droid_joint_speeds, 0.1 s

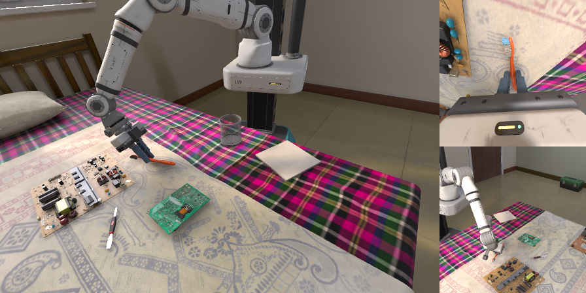R joints 34 68 74 -152 -60 34, 592 -246 24, -2 50 -87, -100 -5 -1, 13. Torso joints 317. Camera 994 228 455, -73 -35 -59, -37 92 -8

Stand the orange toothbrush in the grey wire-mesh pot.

[0.02, -0.44, 0.59, 0.34, 0.42, -0.24, 0.92, 0.000]
